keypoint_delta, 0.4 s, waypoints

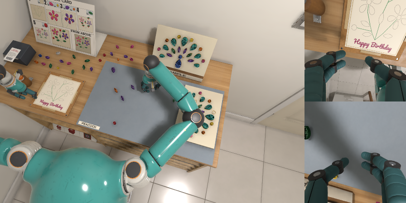R 2 944 492, 0 100 -1, -99 0 -14, 25, tips 0 -22 146, 12 20 147, -12 20 147. L -626 900 423, 0 100 1, 99 0 -14, 40, tips 0 29 145, 12 -28 147, -12 -28 147. Base. Camera 1812, 1 92 40, 100 -1 0

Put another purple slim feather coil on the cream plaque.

R402505534485501519509500483t500500500i500500500m500500500 L500500500495501501504501500t500500500i500500500m500500500
